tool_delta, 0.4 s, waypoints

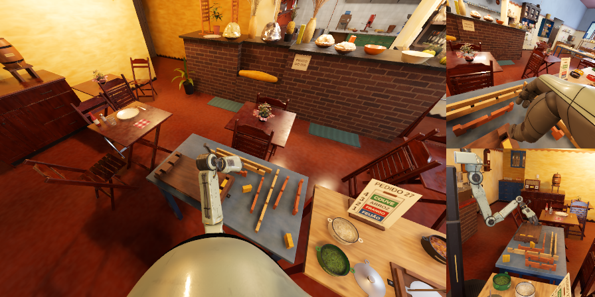R 39 673 509, -5 92 38, 98 -3 21, 49, tips 20 21 149, 31 87 150, 8 90 150, -14 49 80. Base. Head -7 46. Camera 887, 0 72 69, 100 0 0

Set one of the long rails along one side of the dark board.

R479525509512489469481t500508500i500492500m500488500r501500501 E503501
